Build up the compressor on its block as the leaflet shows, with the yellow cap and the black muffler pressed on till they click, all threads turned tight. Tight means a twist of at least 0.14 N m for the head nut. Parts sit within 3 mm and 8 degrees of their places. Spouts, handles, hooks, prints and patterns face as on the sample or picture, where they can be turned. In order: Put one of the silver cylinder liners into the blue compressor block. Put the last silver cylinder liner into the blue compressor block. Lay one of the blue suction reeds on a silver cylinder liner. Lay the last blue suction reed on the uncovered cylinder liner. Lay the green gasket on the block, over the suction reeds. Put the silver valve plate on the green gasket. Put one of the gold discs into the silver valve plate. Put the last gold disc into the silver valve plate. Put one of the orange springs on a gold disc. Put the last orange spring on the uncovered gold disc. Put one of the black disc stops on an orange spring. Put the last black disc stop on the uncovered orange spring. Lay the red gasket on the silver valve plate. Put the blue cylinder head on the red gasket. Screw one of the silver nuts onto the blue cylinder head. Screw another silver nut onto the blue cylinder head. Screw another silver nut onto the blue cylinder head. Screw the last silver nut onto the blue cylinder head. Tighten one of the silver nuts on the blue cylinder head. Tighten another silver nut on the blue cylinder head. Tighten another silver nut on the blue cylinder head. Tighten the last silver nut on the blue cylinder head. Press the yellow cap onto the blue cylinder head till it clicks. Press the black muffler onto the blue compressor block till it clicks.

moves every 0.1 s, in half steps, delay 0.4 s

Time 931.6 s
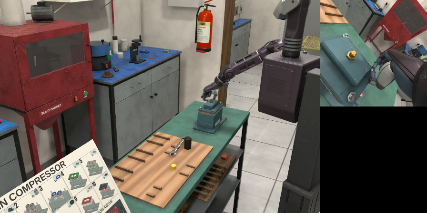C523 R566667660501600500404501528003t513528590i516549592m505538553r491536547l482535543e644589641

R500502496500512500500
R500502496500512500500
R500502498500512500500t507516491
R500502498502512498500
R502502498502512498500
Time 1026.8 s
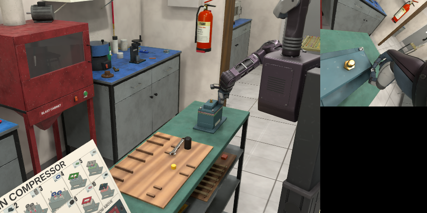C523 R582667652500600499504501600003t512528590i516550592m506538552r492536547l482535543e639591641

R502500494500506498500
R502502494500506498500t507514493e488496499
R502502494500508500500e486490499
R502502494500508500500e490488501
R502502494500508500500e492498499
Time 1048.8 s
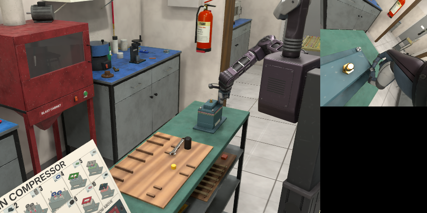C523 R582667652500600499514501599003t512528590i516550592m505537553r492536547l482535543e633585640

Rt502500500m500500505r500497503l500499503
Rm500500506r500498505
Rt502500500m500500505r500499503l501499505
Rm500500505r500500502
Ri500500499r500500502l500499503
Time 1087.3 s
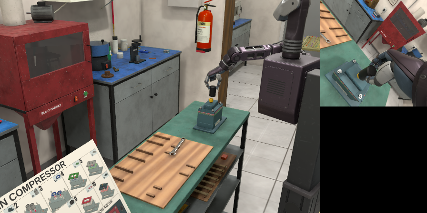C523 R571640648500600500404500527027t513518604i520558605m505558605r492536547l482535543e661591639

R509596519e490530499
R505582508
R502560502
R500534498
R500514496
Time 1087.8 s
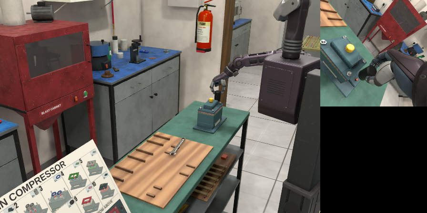C523 R579659664501600500404501527027t513518604i520558605m505558605r492536547l482535543e662599638

R500502496
hold
hold
hold
hold
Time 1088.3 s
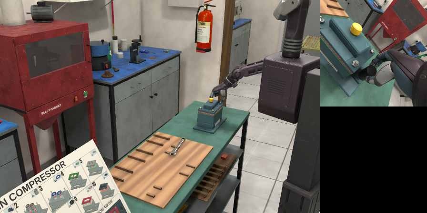C523 R580670665501600500404501526027t513518604i520558605m505558605r492536547l482535543e660602638

R498496498
hold
hold
R500498496
hold
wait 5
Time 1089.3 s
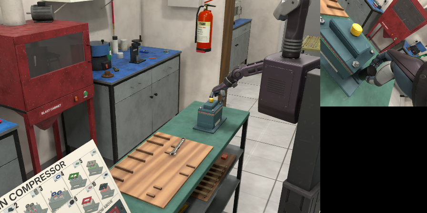C523 R579670664501600500404501527027t513518604i520558605m505558605r492536547l482535543e660602638

hold
R500500498
R498506498
R496510498
R496510498
R498510498
R498512498
R498512498
R500510498
R500508498
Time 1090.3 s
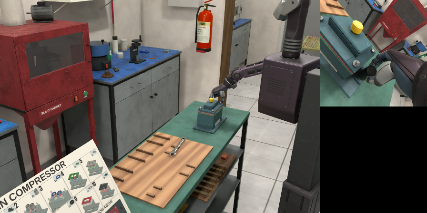C523 R579672665501600500404501527027t513518604i520558605m505558605r492536547l482535543e659603638

hold
hold
hold
Rt502526492i498487496m500487495r500500501
Rt504537484i497481493m499481491
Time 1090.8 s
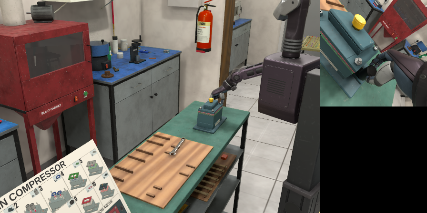C523 R579674665501600500404501527027t513518604i520558605m505558605r492536547l482535543e658604638

R500500496t504538483i497480493
R500504496t505539482i497479492m499480490r499501500
R500506498
R500508498
R500510498
R500514498
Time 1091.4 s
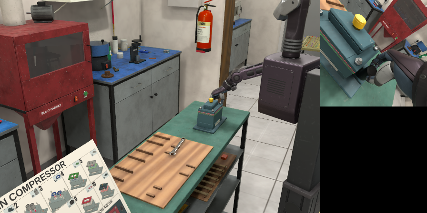C523 R579675665501600500404501527025t512520604i520558605m504558605r492536548l482535543e658605638

R500516498
R500520498
hold
R500520498
hold
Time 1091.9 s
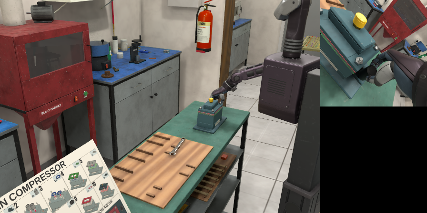C523 R579675665500600501404500527025t512519604i520557605m505557605r491536547l482535543e658605638

hold
R502522498t506542479i497478492m499479491r500500499
R502524498t506542478
R500528498m499479490
R500530500
R500532500
R500534502
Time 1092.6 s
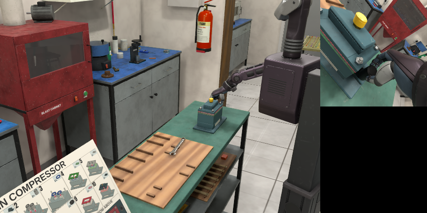C523 R579675665500600501404500527025t512519604i519557605m504557605r491536547l482535543e658605638

R500536502
R500538502m506482492
R502538502498500496500
hold
hold
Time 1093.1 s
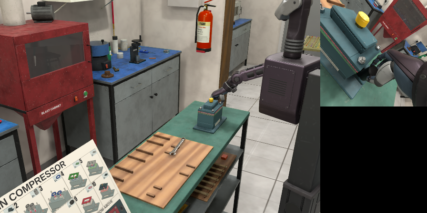C523 R579676664499600501404499526024t511519604i517557605m499555603r491536547l482535543e657606638

R502532494
hold
R502530494
R502520494
R502506494t502537485i499482494m497484494
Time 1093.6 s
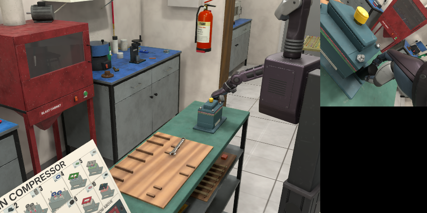C523 R579677665499600501404499527026t515518604i518557605m507556604r491536547l482535543e657606638

R502502494t500515497i500493498m499493498
R500500494t500499500i500501500m501500500
R500500496t501497500i499503500m501503500
Rt501495499i499504500m501505499
Rt500491499i500510500m500510500r500500501l500498502
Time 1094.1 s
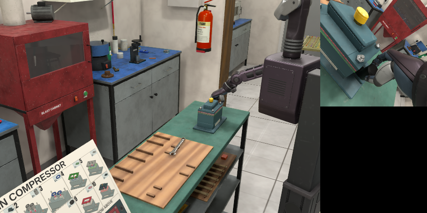C523 R579677665500600500404500526026t514518604i519557605m506557604r491536547l482535543e658606638

R500498496t499494500i500510500m499511500r500498505l500498505
Rt498497501i501505500m499506501r500499504l500499503
R500488498t498501501i501500500m499501501r500498506l501500502
R500468496l501500501
R500444496r500499504
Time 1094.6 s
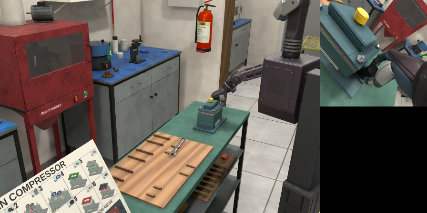C523 R579677665501600500404501526041t515511604i519565605m507564604r491536547l482534544e658606638

R500428498l500500501e514466503
R502420496t500501500m499500500l500500501e520464501
R507420491l500500501e526462498
R519422487t500493500i500508500m500508500l500500501
R533432480m500508500l501500501
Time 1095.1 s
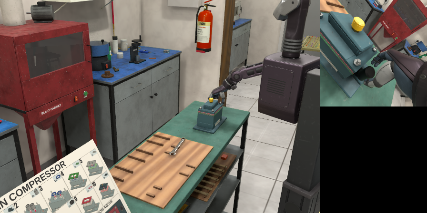C523 R579670665501600500404501526045t513510605i520567605m506568605r491533555l482533547e660602638

R538446475l501500501
R533462478t500497500l501500501
R521474485l500500501
hold
R502498496
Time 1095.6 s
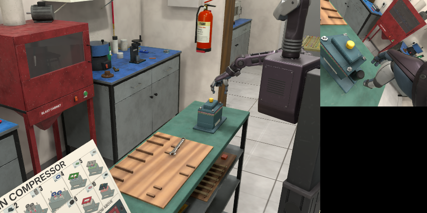C523 R583651662501600500404501526057t513505605i520574605m505574605r491534556l482533549e669594637

hold
hold
hold
hold
hold
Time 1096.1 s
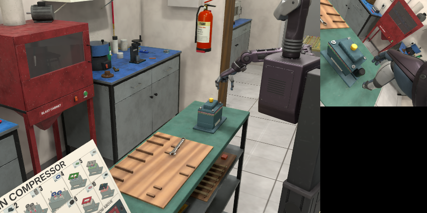C523 R587647660501600500404501526060t513503605i520575605m505575605r491534556l482533550e672593635

hold
R498500498
hold
hold
R500500496
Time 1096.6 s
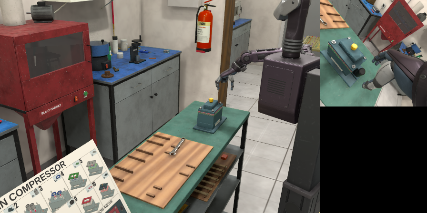C523 R588647660501600500404501526060t513503605i520575605m505575605r491534556l482533550e672593635

hold
hold
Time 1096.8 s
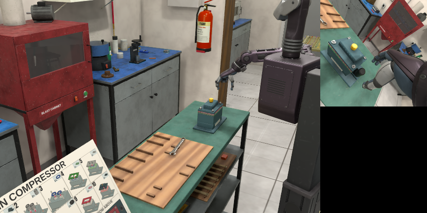C523 R587647660501600500404501526060t513503605i520575605m505575605r491534556l482533550e672593635

hold
hold
hold
hold
hold
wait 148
done
